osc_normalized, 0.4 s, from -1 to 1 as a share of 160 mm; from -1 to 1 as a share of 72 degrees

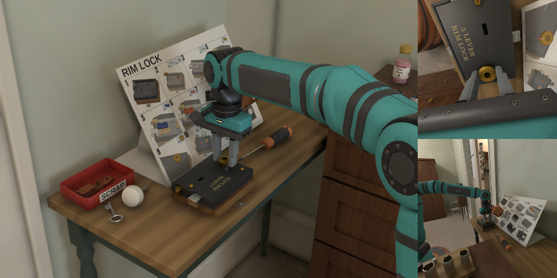R 743 44 73, -1 0 -100, 87 50 0, 33. Base. Camera -200 497 725, 79 -35 -50, -40 -92 1

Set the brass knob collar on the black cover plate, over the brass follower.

[-0.001, 0.000, 0.006, 0.000, 0.000, 0.000, 0.14, 0.000, 0.000, 0.000]
